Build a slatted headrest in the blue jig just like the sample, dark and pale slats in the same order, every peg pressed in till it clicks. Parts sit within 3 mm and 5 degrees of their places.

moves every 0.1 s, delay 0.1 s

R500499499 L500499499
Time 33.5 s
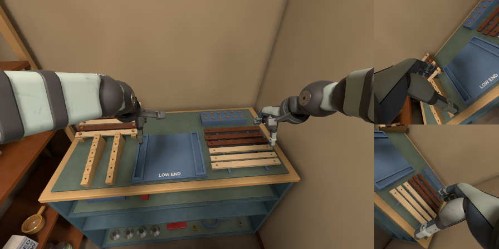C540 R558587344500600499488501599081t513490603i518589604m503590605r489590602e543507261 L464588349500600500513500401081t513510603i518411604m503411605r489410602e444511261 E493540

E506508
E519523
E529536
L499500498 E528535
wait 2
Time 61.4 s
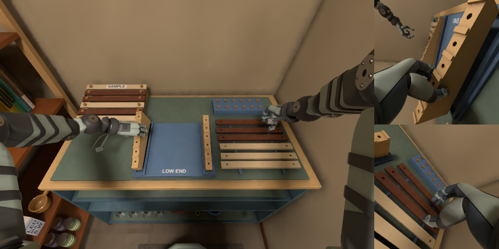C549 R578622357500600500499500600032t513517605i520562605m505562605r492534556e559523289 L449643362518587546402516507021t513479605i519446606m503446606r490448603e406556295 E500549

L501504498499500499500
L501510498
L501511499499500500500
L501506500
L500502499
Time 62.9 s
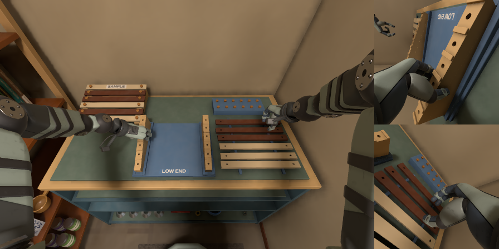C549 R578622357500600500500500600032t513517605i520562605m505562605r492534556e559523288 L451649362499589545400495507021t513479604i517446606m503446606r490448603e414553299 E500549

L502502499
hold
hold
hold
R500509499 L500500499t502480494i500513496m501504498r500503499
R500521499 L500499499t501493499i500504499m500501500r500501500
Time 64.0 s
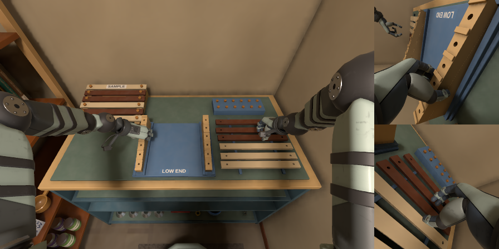C549 R578641357500600499499501600033t513517605i520562605m505562605r492534556e562535297 L451648362496589545400493506025t513481605i518444606m503445606r489446603e417551299 E500549

R500523498501500500500 L490458488497492497500t500506500i499493500m500493500r500492499
R500511498 L484464482496487496500t500508500i500490499m500490499r500488499
L481475479495484496500i500491499m500491499
L479482478494483496500t500503500m500494500r500493500
L478483479495483495500i500498500e479487474
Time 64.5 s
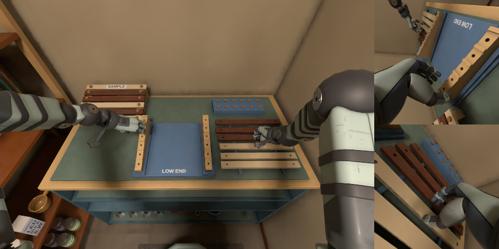C549 R578652357500600500499500600033t513517605i520562605m505562605r492534556e563543302 L445631356493592539401497489041t513488604i518434605m503435605r489435602e411536288 E500549

L478484479495483495500
L478484478495483495500
L479484478494483496500
L479483478494483496500
L479483479495483496500
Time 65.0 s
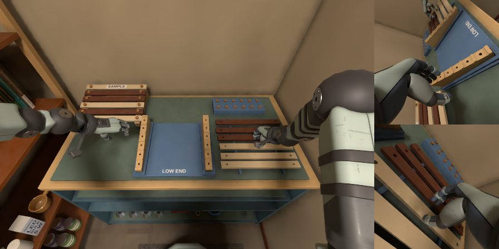C549 R578652357500600500499500600033t513517605i520562605m505562605r492534556e564543302 L433623345491596528409503459045t513489604i518432605m503432606r489432602e402529273 E500549

L478484479495482495500
L478484479494483495500
L478484478494483496500
L478484478494483496500
L478485479495483496500e517479484
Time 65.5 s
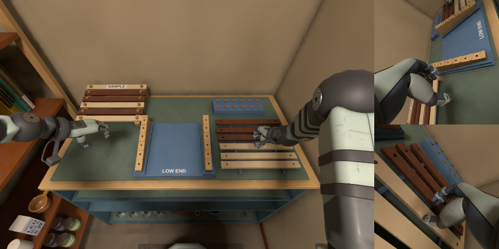C549 R578652357500600500499500600033t513517605i520562605m505562605r492534556e564543302 L421615334492598516427505431045t513489604i518432605m503432606r489432602e397523257 E500549

L478484479495482496500e536470497
L478483479494482496500e543471503
L479483479494483495500e537479503
L478484480495484495500e531485502
R500499499 L482488483496487497500e521491502
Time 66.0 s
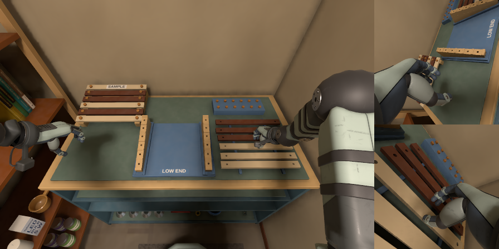C549 R578652357500600500499500600033t513517605i520562605m505562605r492534556e563544302 L409606323497600504453502412045t513489604i518432605m503432606r489432602e412511252 E500549

L487492488497491498500e513495502
L494496494499495499500e506498502
L498499497e502500503
Le500500502
L501499499
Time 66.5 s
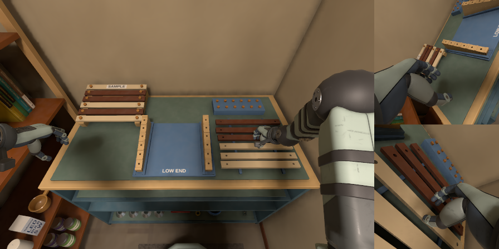C549 R578652357500600500499500600033t513517605i520562605m505562605r492534556e564544302 L403602318500600500466500406045t513489604i518432605m503432606r489432602e419508252 E500549

R500500499 L501499499
R501505499
R501511499
R501515499
R501516498
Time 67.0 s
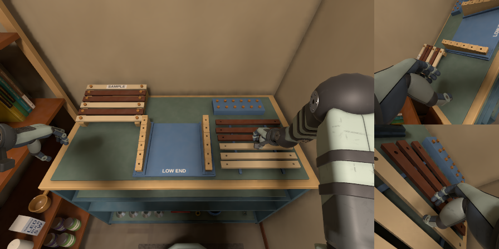C549 R578655357500600500499500600033t513517605i520562605m505562605r492534556e564546303 L403602318500600500466500406045t513489604i518432605m503432606r489432602e419507252 E500549

R501511497
R501506496
hold
hold
hold
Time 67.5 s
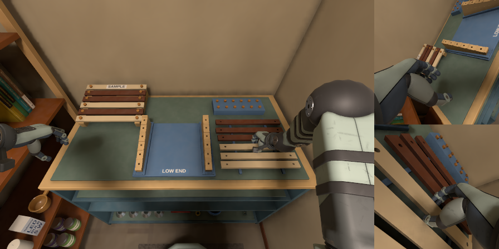C549 R578659356500600500499500600033t513517605i520562605m505562605r492534556e565550304 L403602318500600500466500406045t513489604i518432605m503432606r489432602e419507252 E500549

hold
R501500499t500504500i500496500m500496500
R501501499t500505500i500495500m500495500
Rt500505500i500495500m500495500
Rt500502500i500499500m500499500
Rt500508498i500497499m500497498r500500498
Rt501513497i499494499m500494498
Rt501514496i499493498m500493497r500500497
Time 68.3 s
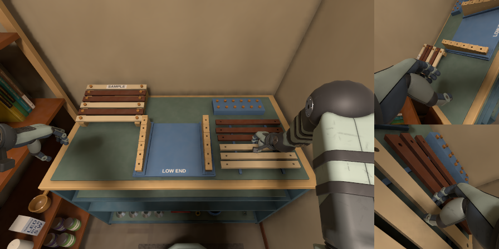C549 R579660356500600500499500600026t513520605i520559605m505559605r492534555e565550304 L403603318500600500466500406045t513489604i518432605m503432606r489432602e419507252 E500549

R500498499t501514496i499492498m500492498
R500490499r500500498
R500478499r500500498
R497463498500500499500r500500498
R491452496
R477455492r500500498e476464483
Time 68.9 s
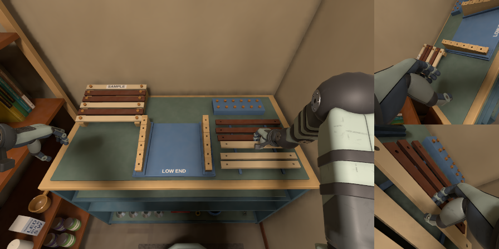C549 R578652356501600500499500600025t513520604i520558605m506558605r492534551e563543301 L403602317500600500466500406045t513489604i518432605m503432606r489432602e419507252 E500549

R464466488e468470484
R454483486e463482488
R449496484r500501498e460491492
R447504483e461496493
R446505482e472496492
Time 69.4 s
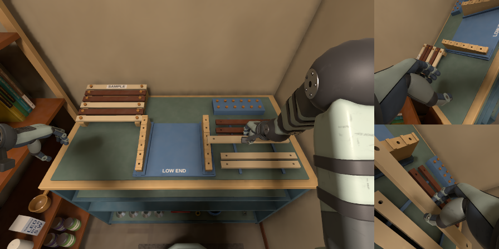C549 R559638351501600500499500600025t513520604i520558605m506558605r492534549e547529294 L403603318500600500466500406045t513489604i518432605m503432606r489432602e419508252 E500549

R447504482499500500500e484496493
R448503483r500501499e491497496
R448504483e493501499
R447504482e492505502
R447504482e491509505
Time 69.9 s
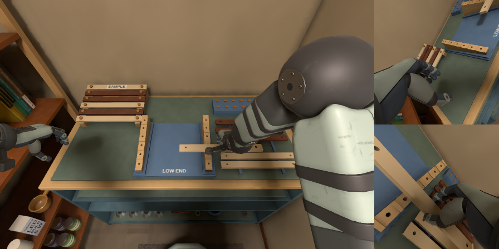C549 R531640342502600500499501600025t513520604i520558605m506558605r492536547e538527291 L403603318500600500466500406045t513489604i518432605m503432606r489432602e419508252 E500549

R447503483e489513507
R447504482e488517509
R447504482e486521510
R448504483e484525511
R452504484e483527510
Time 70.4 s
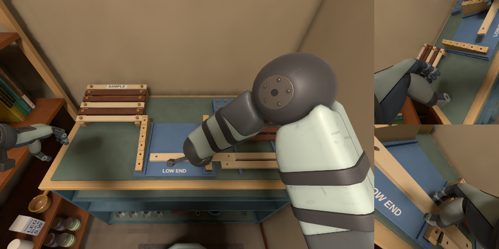C549 R503642334502600500499500600025t513520604i520558605m506558605r492536547e532534294 L403603318500600500466500406045t513489604i518432605m503432606r489432602e419507252 E500549

R465507488e487526510
R479509492e492524509
R492507496e497514506
hold
hold
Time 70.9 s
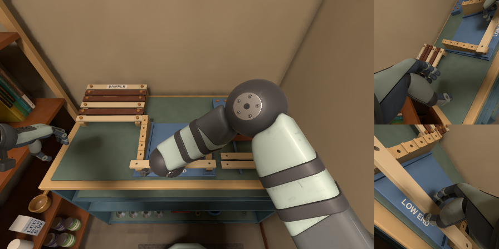C549 R487646329502600500499500600025t513520604i520558605m506558605r492536547e526546299 L404603318500600500466500406045t513489604i518432605m503432606r489432602e420507252 E500549

hold
R502503503
R503506507e505511506
R503505508501500500500e507513508
R502502506502500500500e506510506
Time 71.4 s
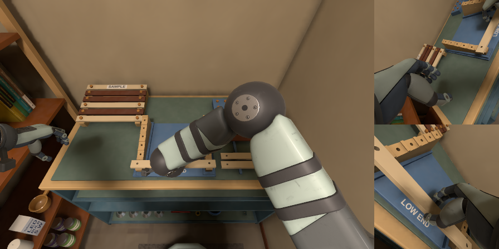C549 R487648330502600500499500600025t513520604i520558605m506558605r492536547e527548300 L404603318500600500466500406045t513489604i518432605m503432606r489432602e420508253 E500549

R502500503503500500500e502508504
R501500500504500500500e501507503
R501499499
hold
hold
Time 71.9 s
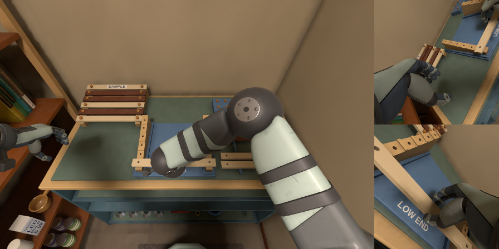C549 R488649332503600504499496600025t513520604i520557605m506557605r492536547e528552302 L404603318500600500466500406045t513489604i518432605m503432606r489432602e420508253 E500549

hold
Rt501512498i500495499m499495498
Rt500504500i500498500m500498500
Rt500499500i500501500m500501500
hold
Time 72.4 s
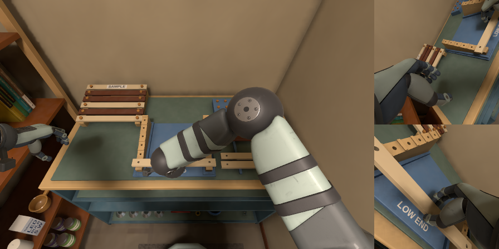C549 R488648332503600504499496600027t513518605i520558605m505558605r492536547e528551302 L404603318500600500466500406045t513489604i518432605m503432606r489432602e420508252 E500549

Ri500501500m500501500
Rt500500499i500501500m500501500
Rt500499500i500502500m500502500
Ri500502500m500502500
Rt500499500
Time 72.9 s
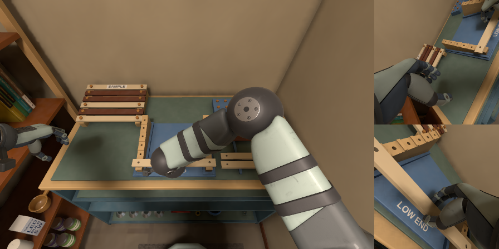C549 R488648332503600504499496600031t513516604i520560605m505560605r492536547e528551302 L404603318500600500466500406045t513489604i518432605m503432606r489432602e420507252 E500549

Ri500501500m500502500r500499501
R501497499t500501500i500501500r500499503
R502489499r500499504
R505480501i500501500r500499505
R516474509r500499505
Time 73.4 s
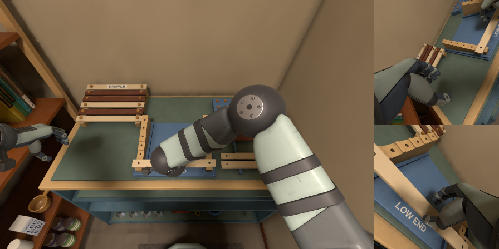C549 R488646332503600504499496600033t513517604i520561605m505562605r492535550e529550301 L404603318500600500466500406045t513489604i518432605m503432606r489432602e420507252 E500549

R528473518r500499504
R539478526
R544485529
R547491531499500500500r500500501
R546494531e546502501
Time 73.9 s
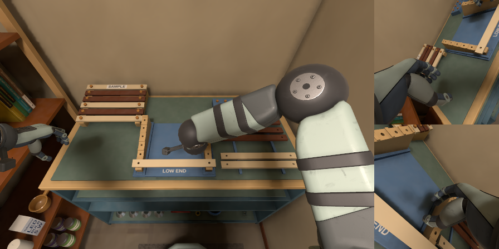C549 R505635344502600504499496600033t513517604i520562605m505562605r492533555e546541302 L404603318500600500466500406045t513489604i518432605m503432606r489432602e419507252 E500549

R546497531
R547500530
R546503530
R547506530499501501500
R547508530
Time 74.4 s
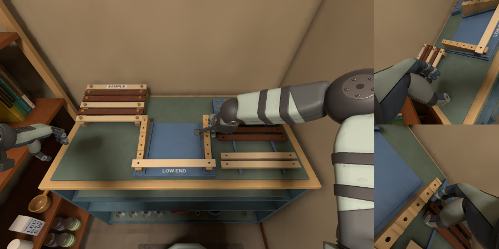C549 R528635360502600502499498600033t513517604i520562605m505562605r492533555e567542301 L403602318500600500466500406045t513489604i518432605m503432606r489432602e419507252 E500549

R546509530
R545510529500500500500
R546509530
R545509529500500500500
R545509530
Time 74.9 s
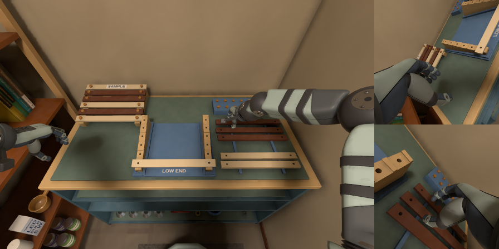C549 R552640376501600501499499600033t513517604i520562605m505562605r492533555e578550301 L403602318500600500466500406045t513489604i518432605m503432606r489432602e419507252 E500549

R545510529500500500500
R544510529
R541510527500500500500
R536511523
R522514514500500500500
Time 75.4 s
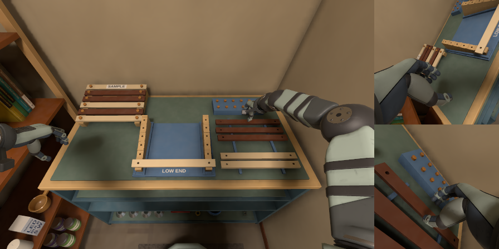C549 R574646391501600500499500600033t513517604i520562605m505562605r492533555e579563304 L403602318500600500466500406045t513489604i518432605m503432606r489432602e419507252 E500549

R510516505
R502511500
hold
hold
hold
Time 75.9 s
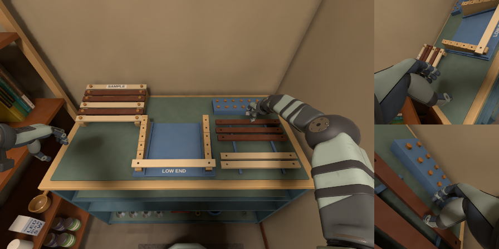C549 R578652394501600500499500600033t513517604i520562605m505562605r492533555e577572305 L403602317500600500466500406045t513489604i518432605m503432606r489432602e419507252 E500549

hold
hold
R500506498
R499513498499500499500
R499517498
R499516499
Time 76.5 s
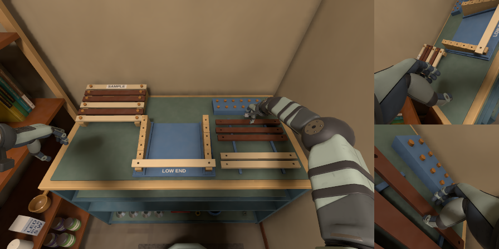C549 R578655394502600499499501600033t513517604i520562605m505562605r492533555e576574306 L403602318500600500466500406045t513489604i518432605m503432606r489432602e419507252 E500549

R500510498
hold
hold
hold
hold
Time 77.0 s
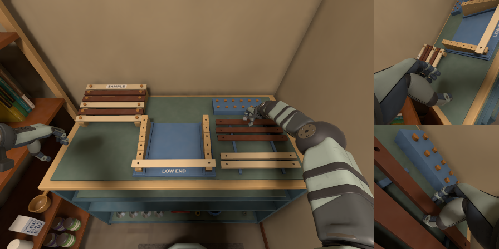C549 R578659394502600499499501600033t513517604i520562605m505562605r492533555e575578306 L403602317500600500466500406045t513489604i518432605m503432606r489432602e419507252 E500549

hold
R500499498
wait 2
R500500498t500502500i500498500m500498500
R499502499t500505500i500495500m500495500
Rm500494500
Rt500504500i500495500m500494500
Rt500504499i499498499m500498499
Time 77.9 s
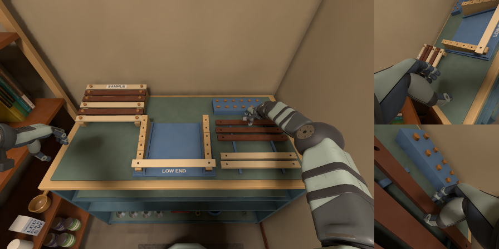C549 R578660394502600499499501600028t513519605i520559606m505559606r492533555e574579306 L403602317500600500466500406045t513489604i518432605m503432606r489432602e419507252 E500549

Rt501511498i499496499m500496498r500500498
Rt501516496i499495498m500494497
R500497498t501515496r500500497
R500488498t501515496i499493498m499493497
R500476498i499492499r500500498
R499461498m499492498r500500498
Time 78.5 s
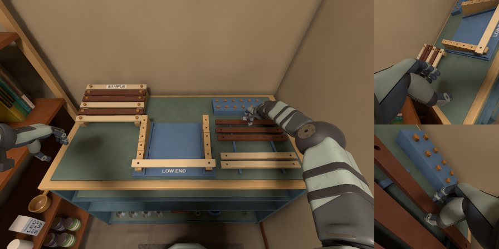C549 R577658394502600499499501600025t513521604i520559605m506559605r492533553e575577306 L403602317500600500466500406045t513489604i518432605m503432606r489432602e419507252 E500549

R496449496
R487445491r500500498e509460492
R478449485e507459489
R467465478r500500498
R458480473
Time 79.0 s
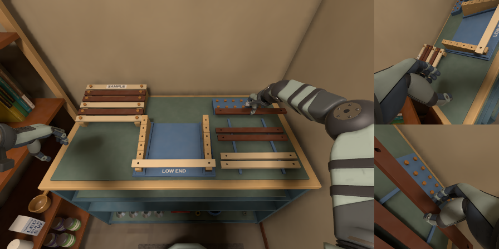C549 R572635391502600499499501600025t513521604i520558606m505558606r492533550e579557302 L403602317500600500466500406045t513489604i518432605m503432606r489432602e419507252 E500549

R452492470
R450499470r500501499
R450503469
R450504469
R450505468
